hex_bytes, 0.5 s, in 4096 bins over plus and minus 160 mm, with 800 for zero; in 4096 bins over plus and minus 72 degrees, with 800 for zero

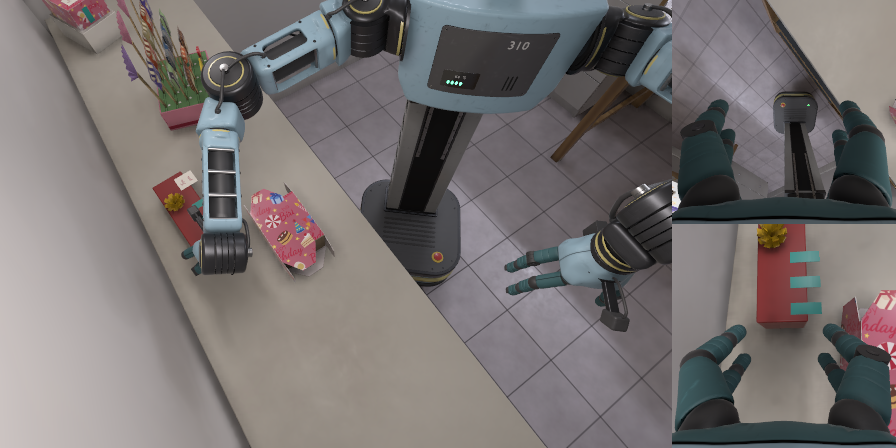R -274 725 298, -39 83 40, 78 7 62, 80, tips 18 -47 131, 19 49 131, -19 48 131, -19 -48 131. L 332 561 163, 0 100 0, -99 0 14, 112, tips 19 66 131, 19 -66 131, -19 -66 131, -19 66 131. Base. Camera 1680, -2 90 43, 100 2 0

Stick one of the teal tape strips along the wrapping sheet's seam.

99096186A8EF4BD8628148018688008007A87FA80079F8008008618007F48097FA800800800000800800800800800800800800800800800800800800800
